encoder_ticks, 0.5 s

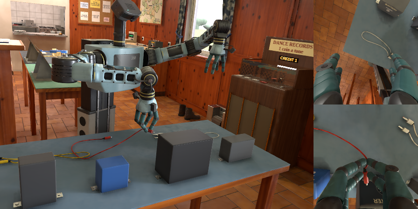R joints 97 59 -97 111 101 -84 -27, 435 -208 153, -7 14 -99, 22 97 13, 0, tips 19 -5 130, 19 8 130, -19 10 131, -19 -13 131. L joints 113 49 -83 84 -77 115 -52, 487 277 359, 0 0 -100, 0 -100 0, 112, tips 19 66 131, 19 -66 131, -19 -66 131, -19 66 131. Torso joints 725. Base. Camera 1073 -1037 571, -56 78 -29, 79 60 9
3152,2724,947,3305,3201,1091,1738,0,19,-5,130,19,8,130,-19,10,131,-19,-13,131,3332,2607,1104,3000,1175,3361,1461,112,19,66,131,19,-66,131,-19,-66,131,-19,66,131,725,0,0,2048

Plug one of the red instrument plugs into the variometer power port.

3144,2690,1001,3018,3322,1094,1498,0,19,-3,129,19,4,129,-19,5,129,-19,-8,129,3332,2607,1104,2998,1175,3361,1461,112,19,66,131,19,-66,131,-19,-66,131,-19,66,131,725,0,0,2048
